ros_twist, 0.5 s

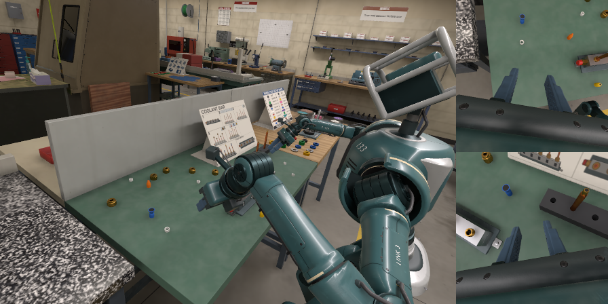R 513 -283 101, 51 39 -76, 61 -79 1, 38. L 399 409 208, 58 -21 -78, -34 -94 0, 45. Base. Camera 116 829 586, 46 -78 -42, -83 -54 10

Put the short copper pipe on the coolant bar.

right_twist: {linear: {x: 0.124, y: -0.110, z: -0.040}, angular: {x: -0.01, y: -0.01, z: -0.23}}
right_gripper: {position: 0.038}
left_twist: {linear: {x: 0.000, y: 0.000, z: 0.000}, angular: {x: 0.00, y: 0.00, z: 0.00}}
left_gripper: {position: 0.045}
cmd_vel: {linear: {x: 0.000, y: 0.000}, angular: {z: 0.000}}
